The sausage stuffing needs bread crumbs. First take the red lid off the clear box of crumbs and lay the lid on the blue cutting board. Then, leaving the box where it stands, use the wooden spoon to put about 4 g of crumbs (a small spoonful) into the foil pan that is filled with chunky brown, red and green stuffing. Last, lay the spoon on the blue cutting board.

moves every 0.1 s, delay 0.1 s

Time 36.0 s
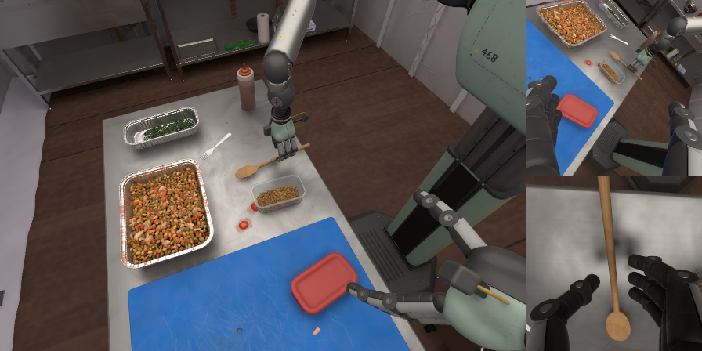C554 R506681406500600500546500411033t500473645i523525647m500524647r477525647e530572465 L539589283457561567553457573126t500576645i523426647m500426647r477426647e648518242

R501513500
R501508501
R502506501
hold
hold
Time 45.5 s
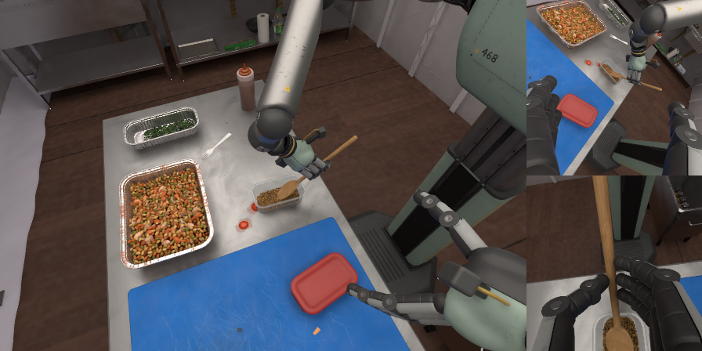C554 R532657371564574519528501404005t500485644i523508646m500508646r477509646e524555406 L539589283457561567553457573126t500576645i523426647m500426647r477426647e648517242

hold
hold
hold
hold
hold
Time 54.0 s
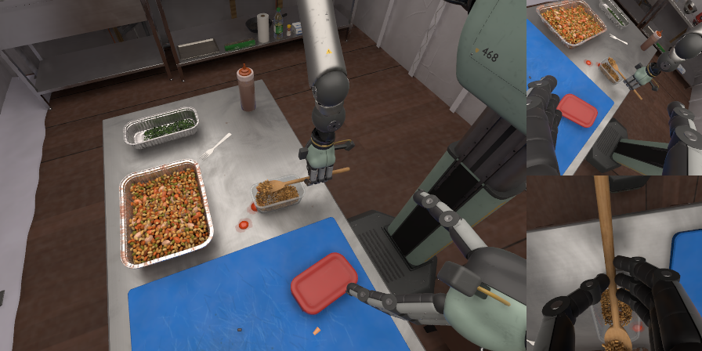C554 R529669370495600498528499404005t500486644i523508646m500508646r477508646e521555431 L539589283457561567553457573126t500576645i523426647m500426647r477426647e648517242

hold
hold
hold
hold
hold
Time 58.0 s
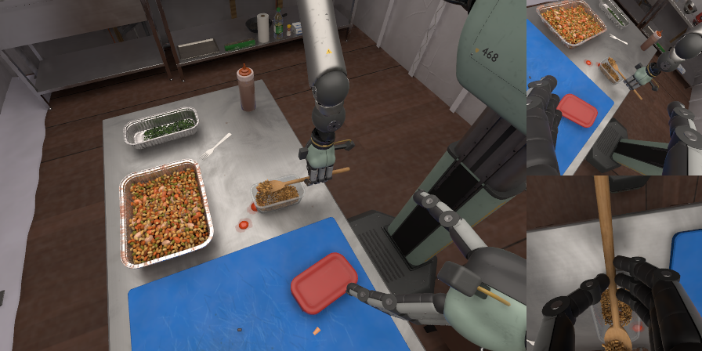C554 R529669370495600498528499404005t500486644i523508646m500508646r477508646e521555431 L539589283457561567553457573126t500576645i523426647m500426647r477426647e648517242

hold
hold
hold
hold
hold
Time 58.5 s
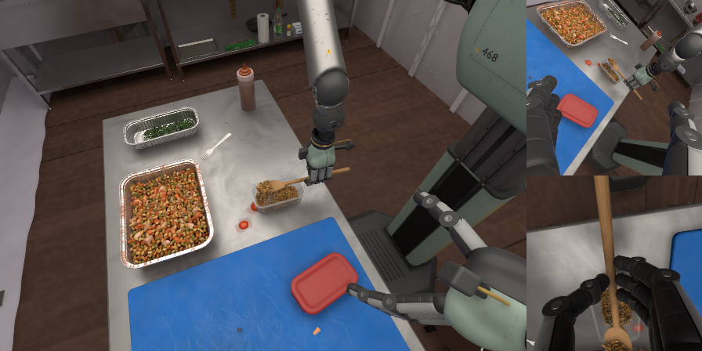C554 R529669370495600498528499404005t500486644i523508646m500508646r477508646e521555431 L539589283457561567553457573126t500576645i523426647m500426647r477426647e648517242

hold
hold
hold
hold
hold
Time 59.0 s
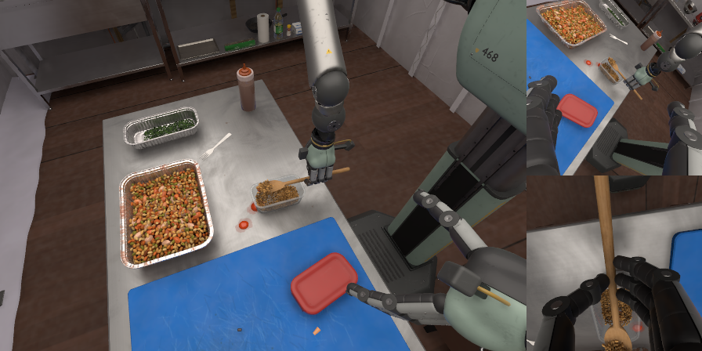C554 R529669370495600498528499404005t500486644i523508646m500508646r477508646e521555431 L539589283457561567553457573126t500576645i523426647m500426647r477426647e648517242

hold
hold
hold
hold
hold
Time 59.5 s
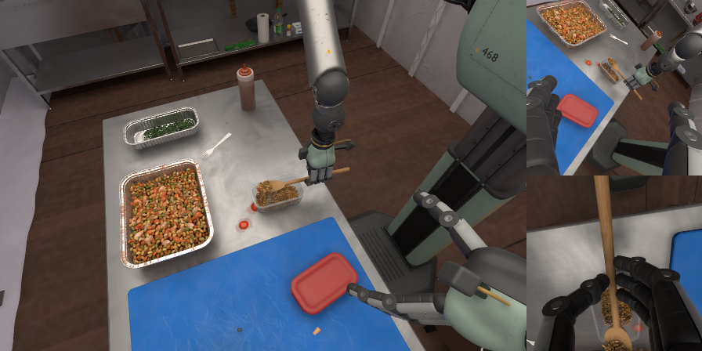C554 R529669370495600498528499404005t500486644i523508646m500508646r477508646e521555431 L539589283457561567553457573126t500576645i523426647m500426647r477426647e648517242

hold
hold
Rt500514494m500491496
hold
hold
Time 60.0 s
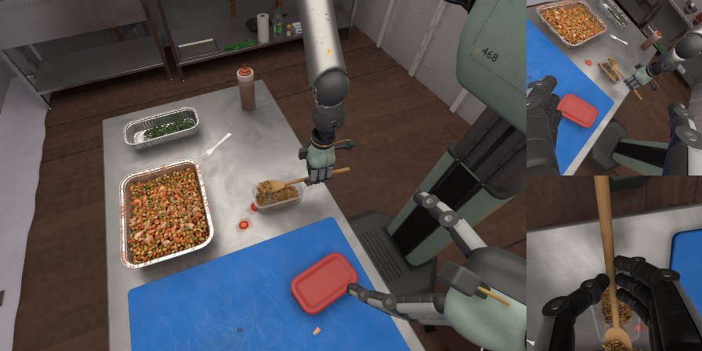C554 R529669370495600498528499404005t500486644i523508646m500508646r477508646e521555431 L539589283457561567553457573126t500576645i523426647m500426647r477426647e648517242

hold
hold
hold
hold
hold
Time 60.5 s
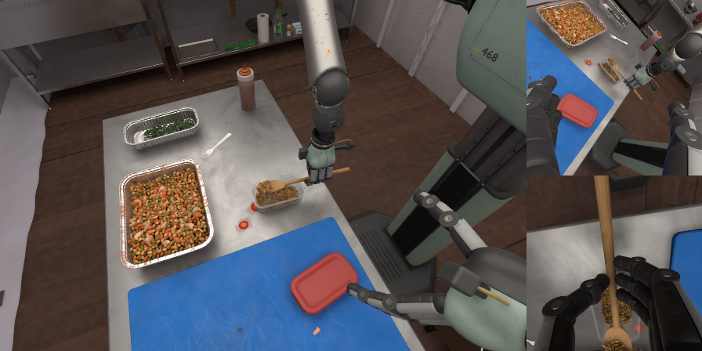C554 R529669370495600498528499404005t500486644i523508646m500508646r477508646e521555431 L539589283457561567553457573126t500576645i523426647m500426647r477426647e648517242

hold
hold
hold
hold
hold
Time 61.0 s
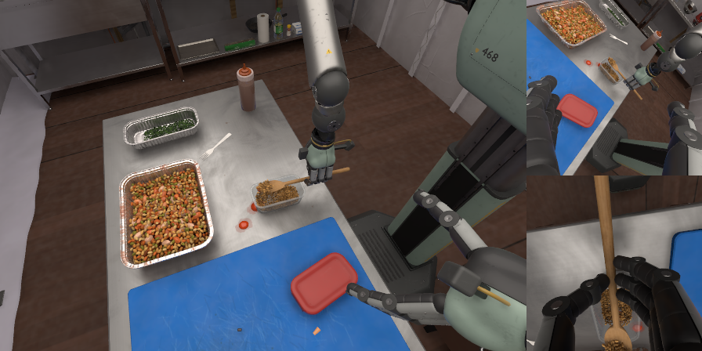C554 R529669370495600498528499404005t500486644i523508646m500508646r477508646e521555431 L539589283457561567553457573126t500576645i523426647m500426647r477426647e648517242

hold
hold
hold
hold
hold
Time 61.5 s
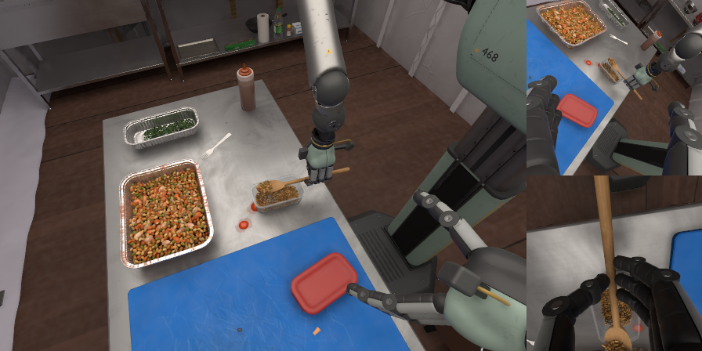C554 R529669370495600498528499404005t500486644i523508646m500508646r477508646e521555431 L539589283457561567553457573126t500576645i523426647m500426647r477426647e648517242

hold
hold
R499499501501500501500
R496499500501501501500
R492498498502501501500
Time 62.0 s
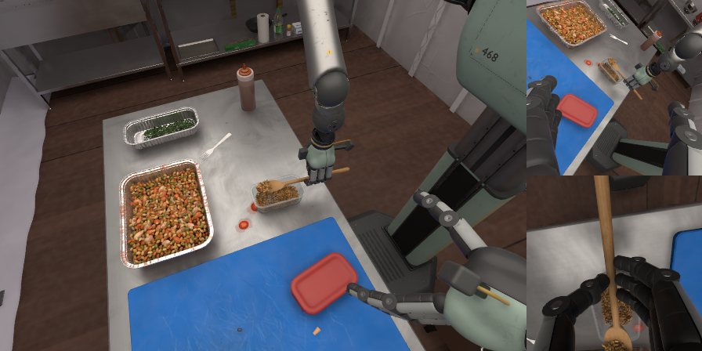C554 R528669370494600499528500404005t500486644i523508646m500508646r477508646e521554430 L539589283457561567553457573126t500576645i523426647m500426647r477426647e648517242

R489497497503501502500
R485497495504502502500
R481497494505502503500
R478496493505502503500
R475496492505502503500e503495475
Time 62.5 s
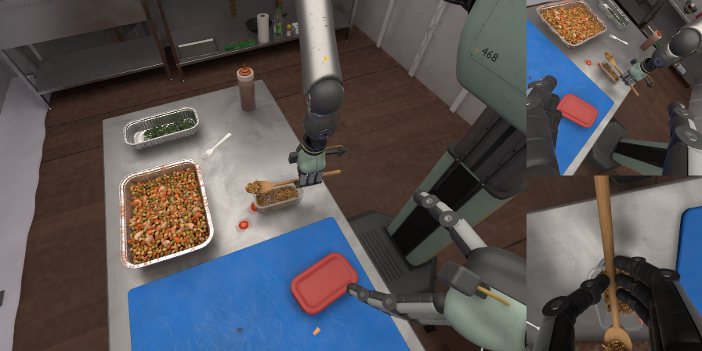C554 R520668367491599506525508403005t500486644i523508646m500508646r477508646e521554424 L539589283457561567553457573126t500576645i523426647m500426647r477426647e648517242

R473497491505503502500e503497476
R472497491504503502500
R472498491502503501500
R471498491501503500500
R469498490500504500500
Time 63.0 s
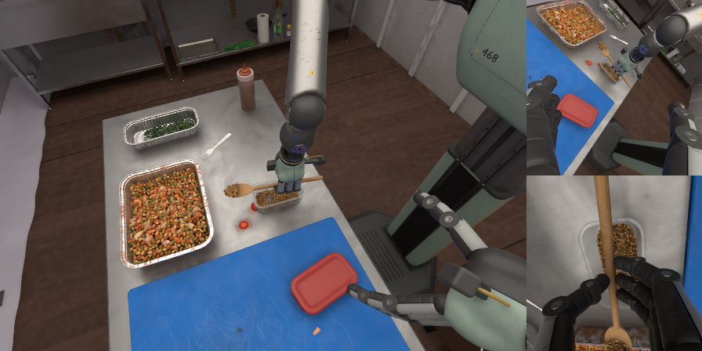C554 R505667362490599513519515403005t500486644i523508646m500508646r477508646e522553413 L539589283457561567553457573126t500576645i523426647m500426647r477426647e648517242

R469499490500504500500
R469499490500503499500
R468499489500503499500
R469498489499504500500
R469499490499504500500
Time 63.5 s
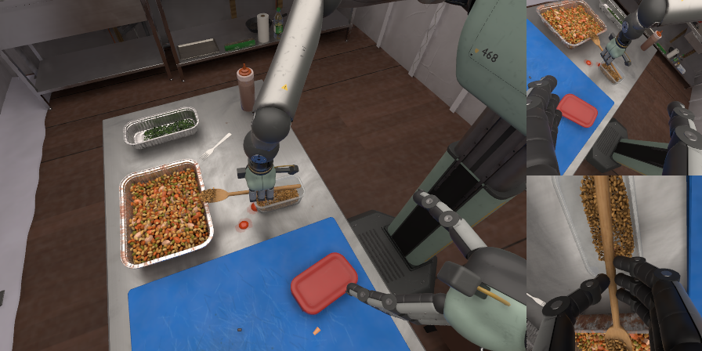C554 R487667356493599514513515402005t500486644i523508646m500508646r477508646e524558403 L539589283457561567553457573126t500576645i523426647m500426647r477426647e648517242

R471498492498504499500
R476498493496503498500
R481496495493503498500
R485496496491504497500
R490495499489504496500
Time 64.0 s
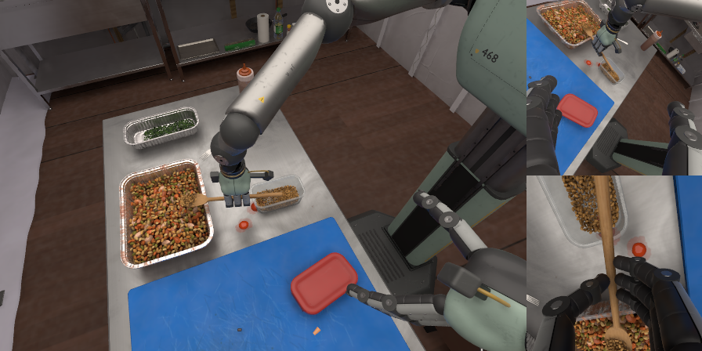C554 R474666351498600507506507400005t500486644i523508646m500508646r477508646e528565393 L539589282457561567553457573126t500576645i523426647m500426647r477426647e648517242

R495495500486504496500
R497494501485504495500
R497493501484504494500
R498494501484504494500
R499494501484504495500
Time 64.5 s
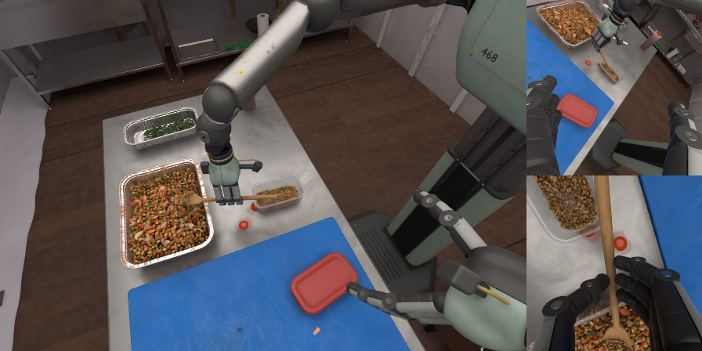C554 R470663350507598481498481402005t500486644i523508646m500508646r477508646e524566405 L539589283457561567553457573126t500576645i523426647m500426647r477426647e648517242

R499494500484504495500
R498494501484504494500
R499494501484504494500
R498494500484504495500
R499495500484504494500
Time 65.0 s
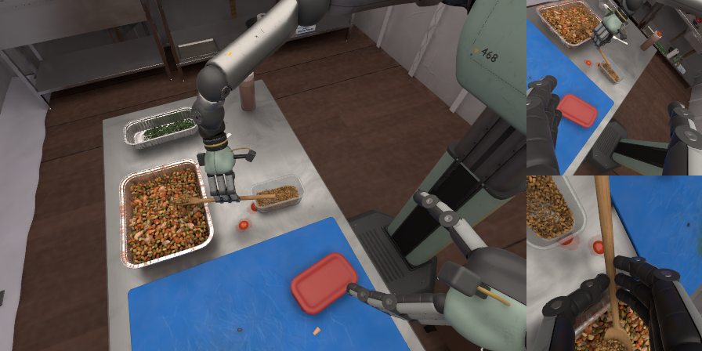C554 R469660349513587453488454412005t500486644i523508646m500508646r477508646e522570421 L539589283457561567553457573126t500576645i523426647m500426647r477426647e648517242

R499495500484504494500
R498494500484504495500
R498495500484504495500
R499495500485504495500
R500496500486503495500
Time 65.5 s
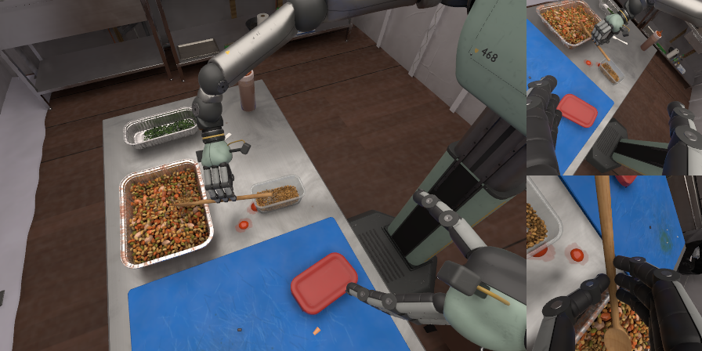C554 R467657348517568429476433430005t500486644i523508646m500508646r477508646e523578430 L539589283457561567553457573126t500576645i523426647m500426647r477426647e648517242

R500496500488503496500
R500496500491502497500
R501497501494502498500
R501498500496501499500
R502499501
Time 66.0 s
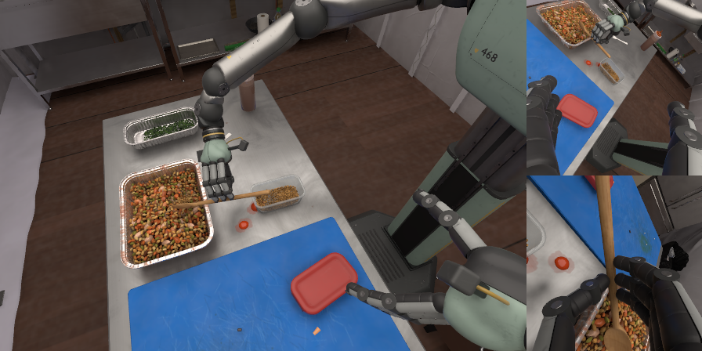C554 R466656347517554417469423444005t500486644i523508646m500508646r477508646e524585434 L539589283457561567553457573126t500576645i523426647m500426647r477426647e648517242

R502498501499500500500
hold
hold
hold
hold
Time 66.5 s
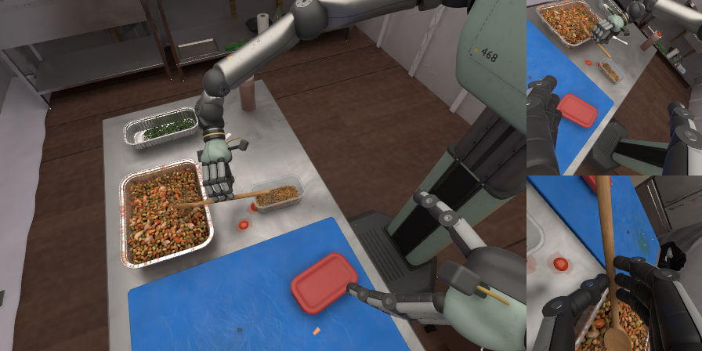C554 R466656347517553417469423445005t500486644i523508646m500508646r477508646e525585434 L539589283457561567553457573126t500576645i523426647m500426647r477426647e648517242

hold
R502498500
hold
hold
hold
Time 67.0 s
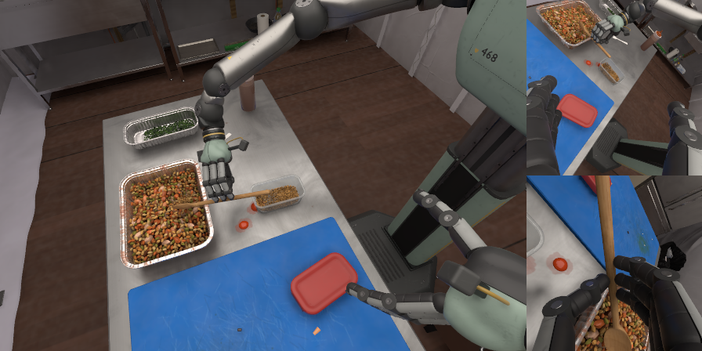C554 R466655347517553417469423445005t500486644i523508646m500508646r477508646e524585434 L539589283457561567553457573126t500576645i523426647m500426647r477426647e648517242

R503498501501500500500
R504497501503499501500
R505496500506498502500
R507495498508497503500
R510495497511496504500
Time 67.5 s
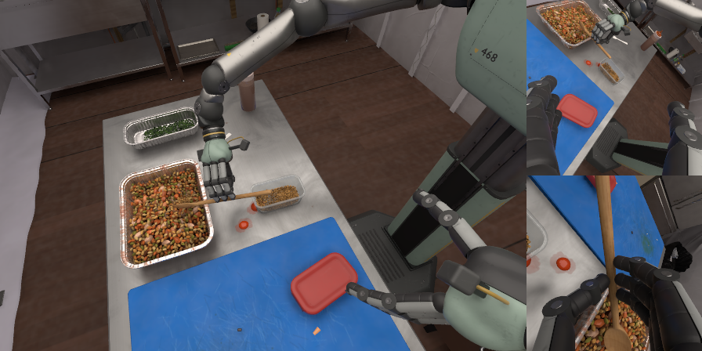C554 R468655347517558421472426439005t500486644i523508646m500508646r477508646e524583434 L539589283457561567553457573126t500576645i523426647m500426647r477426647e648517242

R511495496513495505500
R513497495515494506500
R514498494515493507500
R516500493515493507500
R517503493514492507500
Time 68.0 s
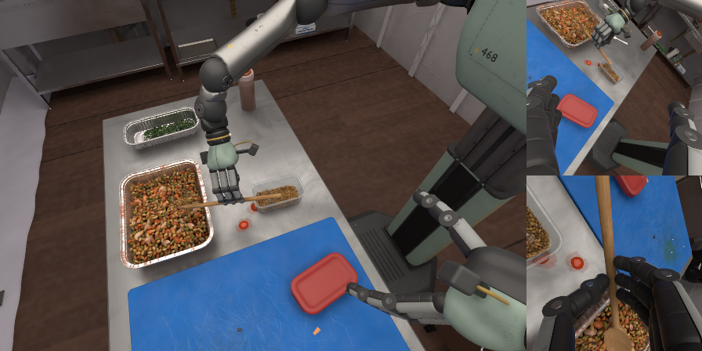C554 R473654344518578440486442420005t500486644i523508646m500508646r477508646e522574430 L539589283457561567553457573126t500576645i523426647m500426647r477426647e648517242

R518505492514491507500
R517505493514491508500
R518505492514491508500
R518505492514492508500
R518505492514492508500
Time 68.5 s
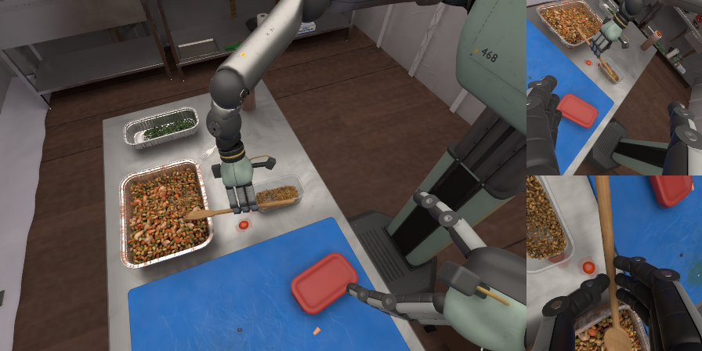C554 R482658339514593465506464407005t500486644i523508646m500508646r477508646e522567418 L539589283457561567553457573126t500576645i523426647m500426647r477426647e648517242

R519505492514491508500
R518505491513491507500
R518507491513492507500
R521509488511492507500e512497462
R522510485509492505500
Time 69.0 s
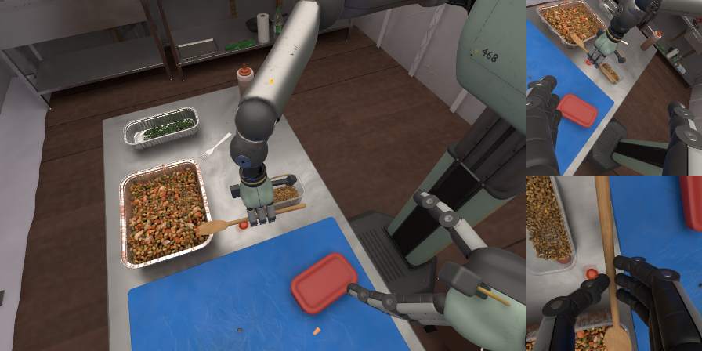C554 R491662334505600491524490404005t500486644i523508646m500508646r477508646e525563401 L539589283457561567553457573126t500576645i523426647m500426647r477426647e648517242

R524514481506493504500
R526517479504494503500
R524520479501495501500
R520522482500496500500
R514522487
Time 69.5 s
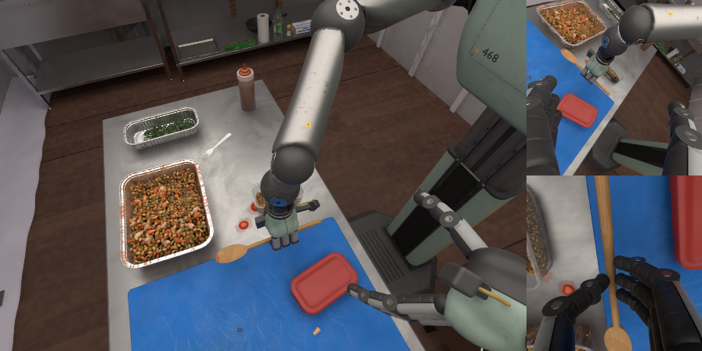C554 R503671322501600500536500407005t500486644i523508646m500508646r477508646e532567385 L540589283457561567553457573126t500576645i523426647m500426647r477426647e648517242

R511521491500498501500
R507517495
R504514498499500500500
R502511501
R501507502
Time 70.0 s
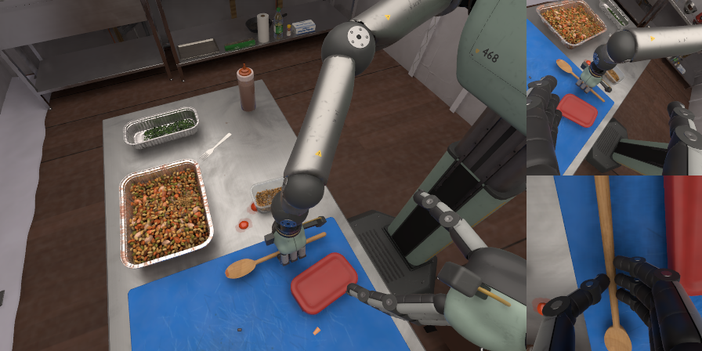C554 R507681318500600500538500407005t500486644i523508646m500508646r477508646e538575378 L539589283457561567553457573126t500576645i523426647m500426647r477426647e648517242

R501504502
hold
hold
R501499502
R501499502
